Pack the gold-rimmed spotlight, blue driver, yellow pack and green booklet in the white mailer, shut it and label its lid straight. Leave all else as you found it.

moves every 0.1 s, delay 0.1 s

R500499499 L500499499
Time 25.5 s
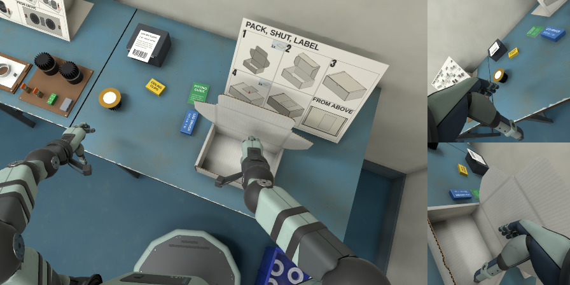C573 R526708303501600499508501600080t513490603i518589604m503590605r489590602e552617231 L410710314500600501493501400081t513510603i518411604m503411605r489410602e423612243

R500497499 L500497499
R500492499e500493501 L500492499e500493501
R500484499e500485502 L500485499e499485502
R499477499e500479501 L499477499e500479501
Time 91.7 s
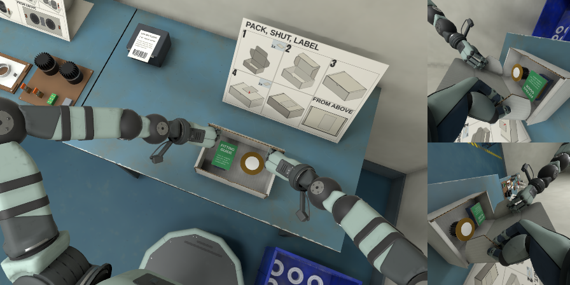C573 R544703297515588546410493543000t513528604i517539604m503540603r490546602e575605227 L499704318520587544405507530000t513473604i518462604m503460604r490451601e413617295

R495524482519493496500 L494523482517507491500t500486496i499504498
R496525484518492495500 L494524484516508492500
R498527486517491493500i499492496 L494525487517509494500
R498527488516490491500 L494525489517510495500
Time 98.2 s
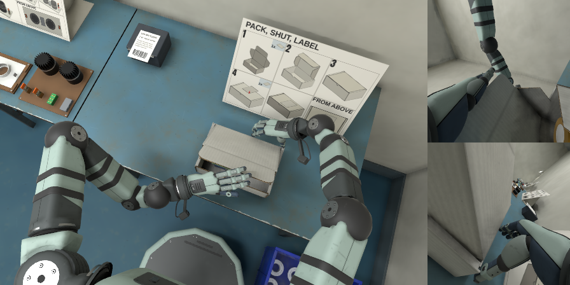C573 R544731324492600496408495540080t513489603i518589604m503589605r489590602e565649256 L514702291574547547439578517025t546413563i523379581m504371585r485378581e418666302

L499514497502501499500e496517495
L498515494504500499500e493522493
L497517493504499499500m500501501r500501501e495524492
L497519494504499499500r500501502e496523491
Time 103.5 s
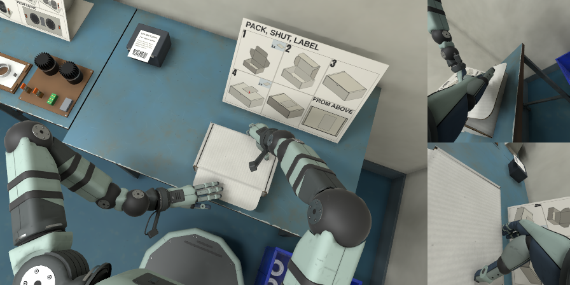C573 R537726317514598486456519588080t512490603i518589604m503589605r489590602e551622256 L489733277533594508409534478025t546413563i523379581m504371585r485378582e402657299

Rt505504501
hold
hold
Rt505504501
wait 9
Rt506504501
hold
hold
R498504500495498497500 L505504479501499495500
R497502503489496494500 L509508460502499491500
R495498505486495492500 L507510457503498490500
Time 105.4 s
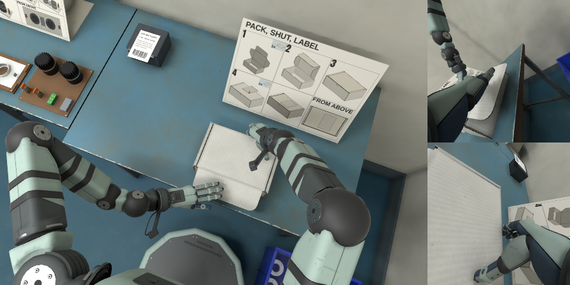C573 R537727318515597483455522586080t514490603i518589604m503589605r489590602e550622257 L490733275536593509410537478025t546413563i523379581m504371585r485378582e402661299

R496494505485495491500 L505507467503498492500
R497493504485496490500t497499500 L503504480502499495500
R498494504486496490500t495497500
R499496504490493493500
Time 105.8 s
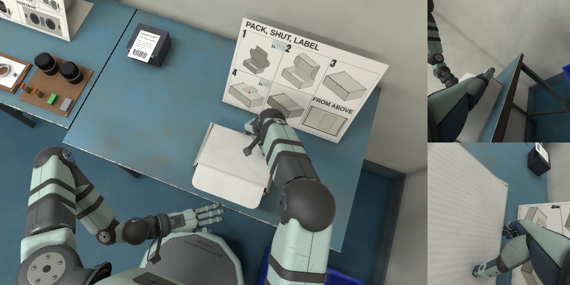C573 R536725319529589464454546576080t517493603i518589604m503589605r489590602e539627261 L492737261545589512414547477025t546413563i523379581m504371585r485378582e404683292

R501497503494489497500
R504499502498486500500
R505500501501484502500
R506500501502483504500
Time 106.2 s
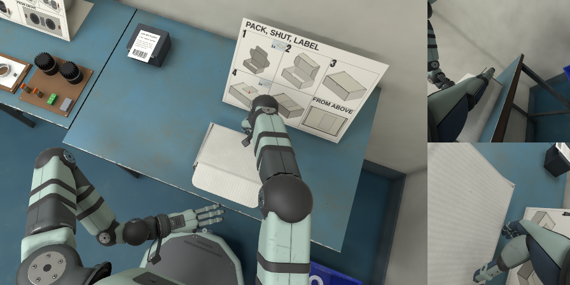C573 R536724321539583460447556563080t513489603i518589604m503589605r489590602e534632264 L492737261546588512415547478025t546413563i523379581m504371585r485378582e404684292

R506501502502483507500
R506503502502484509500
R506503502503486510500
R506503501504487512500
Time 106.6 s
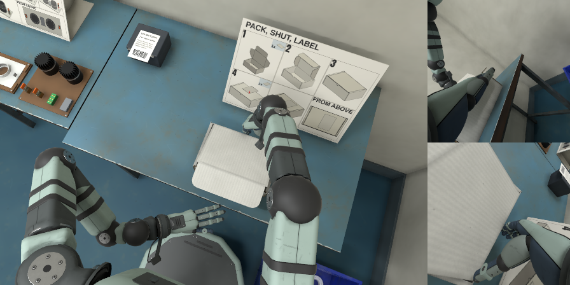C573 R538725323540587472428549550080t513490603i518589604m503589605r489590602e538633263 L492737261546588512415547478025t546413563i523379581m504371585r485378582e404684292

R506504500504489514500
R506505499505492515500
R506506499506495516500
R506507499506497517500
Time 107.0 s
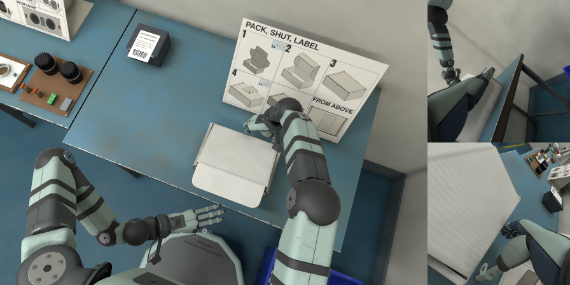C573 R540727324526595483413531540080t513490603i518589604m503589605r489590602e548637262 L492737261545588512415547478025t546413563i523379581m504371585r485378582e404684292

R506507499506498517500
R505507500507499517500
R504506500507500516500
R503504499505500511500
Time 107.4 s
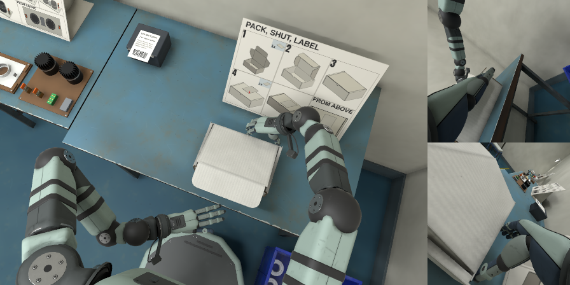C573 R541730325503600493408505538080t513490603i518589604m503589605r489590602e560646259 L492737261545588512415547478025t546413563i523379581m504371585r485378582e404684292

R501501499502500504500
hold
R499499498
hold
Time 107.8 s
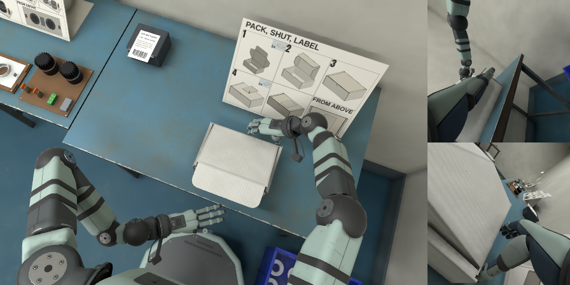C573 R541731325493600497408495538080t513490603i518589604m503589605r489590602e564650257 L492737261545588512415547478025t546413563i523379581m504371585r485378582e404684292

hold
hold
hold
hold
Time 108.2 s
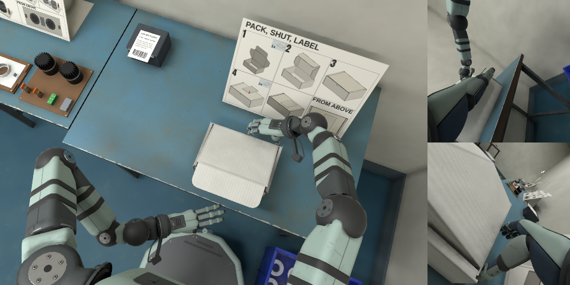C573 R541731325493600497408495538080t513490603i518589604m503589605r489590602e564650257 L492737261545588512415547478025t546413563i523379581m504371585r485378582e404684292

R500499498 L500500498
hold
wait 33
L501499499500501501500
R498499496 L502496502500507504500
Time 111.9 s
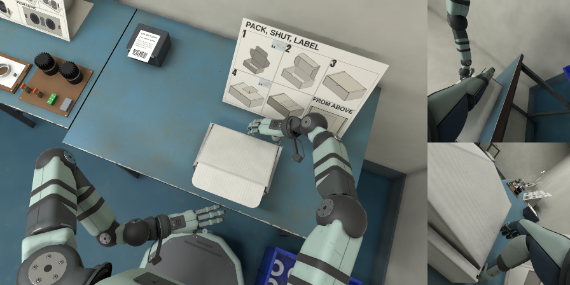C573 R542731325493600497408495538080t513490603i518589604m503589605r489590602e564650257 L492737261545588512415547478025t546413563i523379581m504371585r485378582e404684292

R497499494500501500500 L503493504501512508500
R498498495 L502491507501515511500
L502491507501516512500
R500499498 L501492507501515512500
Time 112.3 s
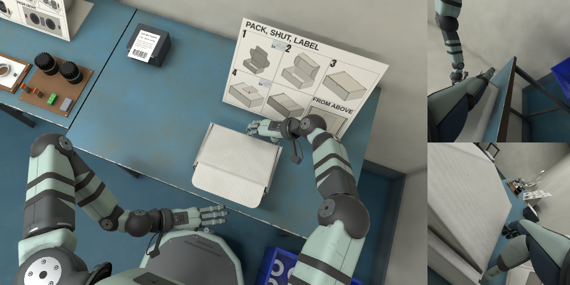C573 R541731324494600497408495539080t513490603i518589604m503589605r489590602e564648257 L493735262538592507408539491025t546413563i523379581m504371585r485378582e407669299

L501492507501515512500e525440509
L500492507501515512500e525443504
L501492507501516512500
L501493507501515512500
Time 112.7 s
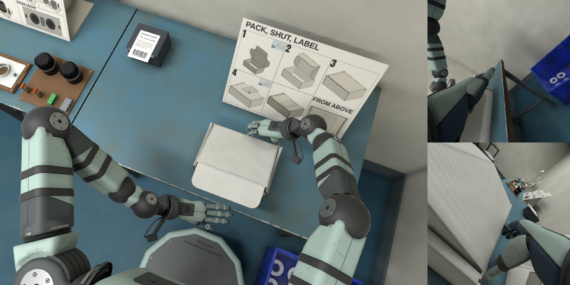C573 R541731324493600497408495539080t513490603i518589604m503589605r489590602e564648257 L494731266524597502404524512025t546413563i523379581m504371585r485378582e417644304

Ri500499500 L502492507501515512500
L502492507501515511500
Ri500498500 L502492508500515511500
Ri500497501 L502494509500511508500
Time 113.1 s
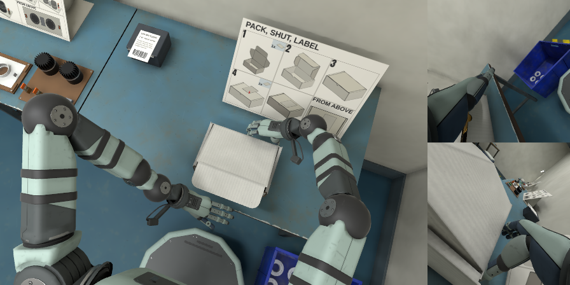C573 R541731324493600497408495539080t513490603i518588604m503589605r489590602e564648257 L494728270508600500406508533025t546413563i523379581m504371585r485378582e429627301

Ri500495502 L503497510500506505500
Ri500495502 L504499511
Ri500495501 L505499512
Ri500496501 L505500513500499500500
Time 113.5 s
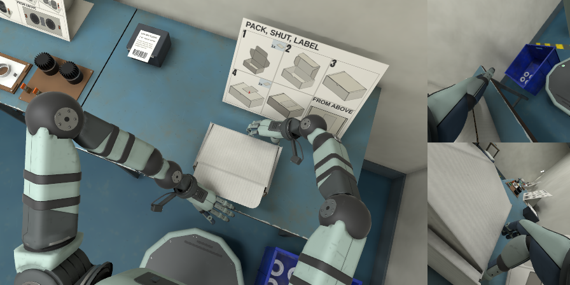C573 R541731324493600497408495539080t513490603i517584605m503589605r489590602e564648257 L495727274500600500410500543025t546413563i523379581m504371585r485378582e434622299

L506500514501498500500r499500499
Ri501498501 L507500516501497499500
L507500517500496499500r497500500
Rt501500500 L507500518500495500500r496501501
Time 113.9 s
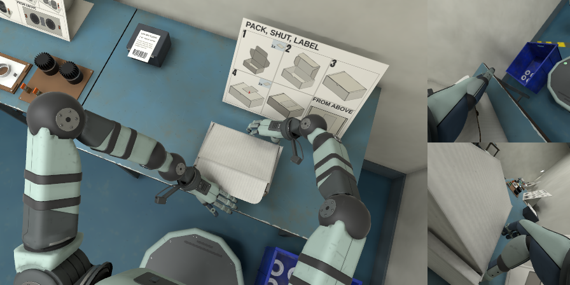C573 R541731324494600497408495539080t512489603i516581606m503589605r489590602e564648257 L497727280500600500409500542025t546413563i523379581m504371585r488378581e434622299

Ri502499500 L508500519500495501500
Ri502500500 L508499518500494500500r495501501
Rt502500500 L508499516500492500500r495501501
Ri502501499 L507499515500491500500
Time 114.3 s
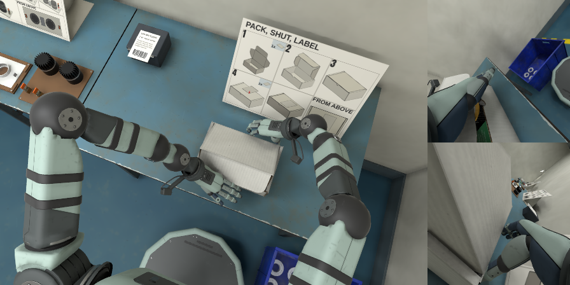C573 R541731324493600497408495540080t512489603i516580606m503589605r489590602e564648257 L501727287500600501407500537025t546413563i523379581m504371585r487379582e435623299

L507499514500491500500r496500500
Ri502502500 L504499509
Ri502500501
L500500501
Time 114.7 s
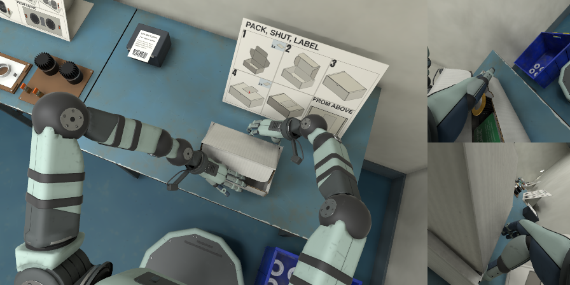C573 R541731324493600497408495540080t513490603i517581606m503589605r489590602e564648257 L503727292500600501404500528025t546413563i523379581m504371585r484379582e435623299

Ri502500500
hold
Rt501500499
Rt501501499i502501499 Lr499499499
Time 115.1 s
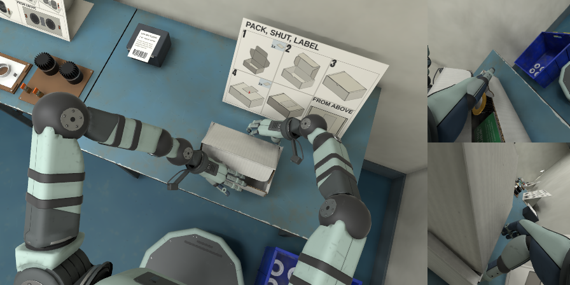C573 R541731324493600497408495540080t513489603i517581606m503589605r489590602e564648257 L503727292500600501404500528025t546413563i523379581m504371585r484379582e435624299

Rt500501500
Rt499500501i502502500
Rt499499501i502500501
hold
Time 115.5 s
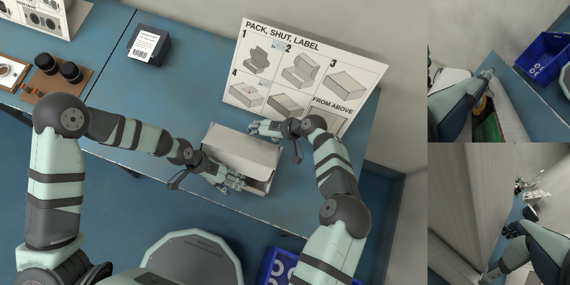C573 R541731324493600497408495540080t513490603i518581606m503589605r489590602e564648257 L503727292500600501404500528025t546413563i523379581m504371585r485378581e435624299

Ri502499500 Lr499500500
R498499498500499499500i502500499
R497497498497499493500
R496494499494500487500i501501500
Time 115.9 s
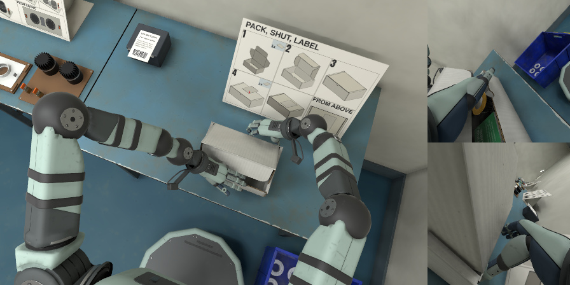C573 R541731324494600497408496540080t513489603i518581606m503589605r489590602e564647257 L503727292500600501404500528025t546413563i523379581m504371585r485377581e435624299

R494491499493501483500i501500501
R494491499493502483500i501499501
R494492499493502483500i501500500
R494492498494503483500i501501499
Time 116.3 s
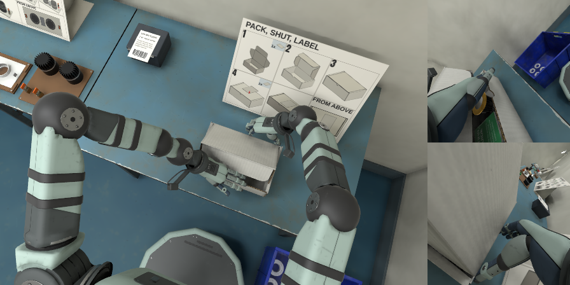C573 R541728324514598488410518541080t513489603i518581607m503589605r489590602e555640260 L503727292500600501404500528025t546413563i523379581m504371585r485378581e435624299

R493492498495506483500i500502499 Lr499500500
R493493497495510484500i500503499
R493494496496512486500 L499499499
R493495495497514489500i501501500
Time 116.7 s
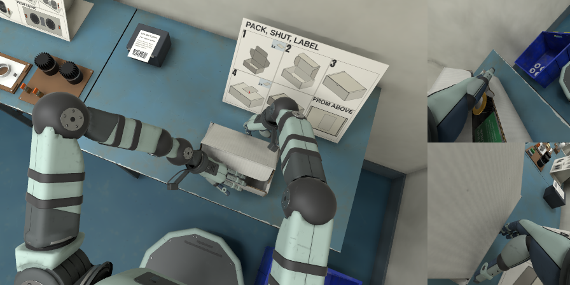C573 R539726324535591477421541545080t513489603i517581606m503589605r489590602e543634263 L503727292500600501404500528025t546413563i523379581m504371585r485377581e435624299

R493497495497515491500 L500498499r499500500
R494497495498516492500i501499500 L500498499
R494498495498517494500i501498501 L499497498499498499500
R494498494498518496500i501497501 L498497498499496498500r498500499
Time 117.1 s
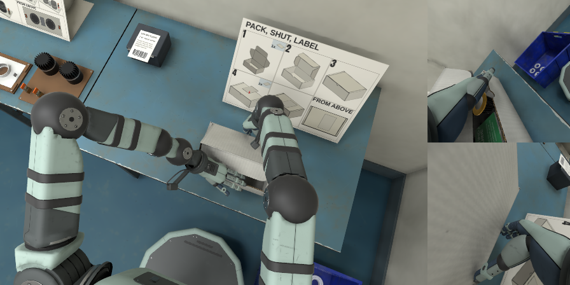C573 R537724322541584466439554559080t513489603i517582606m503589605r489590602e535631263 L503726292500600501404500528025t546413563i523379581m504371585r485377581e435623299

R495499495499515498500i501497501 L499498497499495497500
R496499495500511499500i501498500 L500499497499495497500r498501500
R498500495502507501500t504501501 L501500497499495497500r498501500
R499501496503503502500t506501501i501500500 L501500497500495497500r498502501
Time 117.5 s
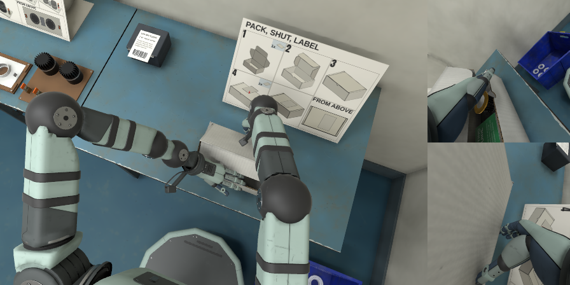C573 R535723321536582456455557569080t508489602i518580606m503589605r489590602e533631263 L502726291504600499403504522025t546413563i523379581m504371585r486379582e432624300

R500501496503501502500t508502501i500502500 L501501496500495497500
R500502496503501502500t509503502i500508499 L501501496499495497500
R500503496503501503500t509504502i499508498e510500499 L501501497499495497500r498499499
R500503497503500503500t509505502i500506498e511501499 L501501497500495497500
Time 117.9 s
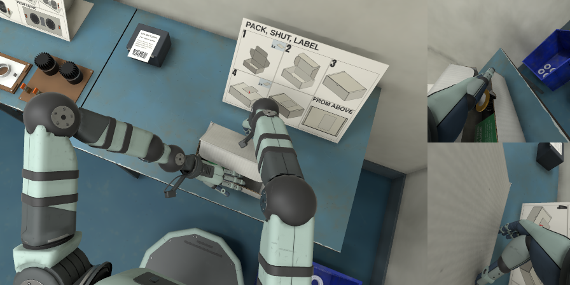C573 R535723320533584458456553572080t509486602i518583606m503589605r489590602e534628262 L502727290508600499402508516025t546413563i523379581m504371585r486381584e430626300

R501503496503501502500t510506503i500503499 L501501497500495498500r498498499
R501504496503501502500t510508503 L501501497499495498500
R501504495504501503500t509509503 L501501497499495497500
Rt508511504 L501501497499495497500r497498498
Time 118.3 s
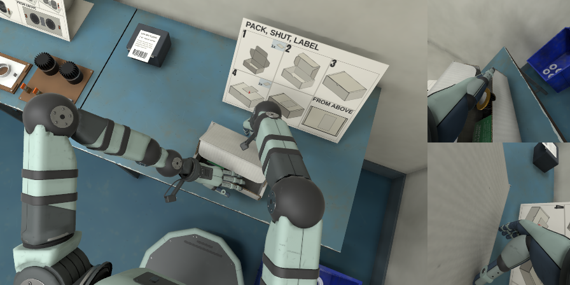C573 R535724320531587461455550574080t512484601i518589604m503589605r489590602e537627262 L503727289511599499401511510025t546413563i523379581m504371585r486380583e429628301

R500504496503501502500t508512504 L501500498
Rt508512504 Lr497498497
Rt508513504 Lr497498498
R500505496501500501500t508515505
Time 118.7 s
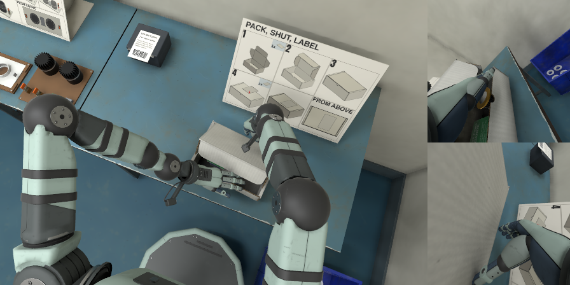C573 R536723320530588463455547576080t513485601i518589604m503589605r489590602e539626261 L503728288513599499401513506025t546413563i523379581m504371585r485379583e428630302

R500505496500499501500 Lr498498497
R501505496499493502500t508516505 Lr498500500
R503504497498487502500t507516504 Lr498502501
R505504497498485502500t506514504 L498496496r498498497
